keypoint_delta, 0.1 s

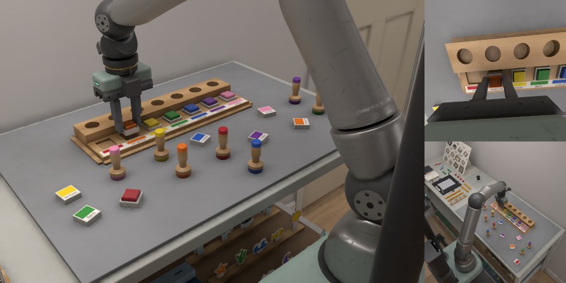R -185 459 852, 0 100 0, 77 0 63, 32. Camera 1371, -1 51 86, 100 1 0

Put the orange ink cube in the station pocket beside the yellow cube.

R500503500508499506493499494
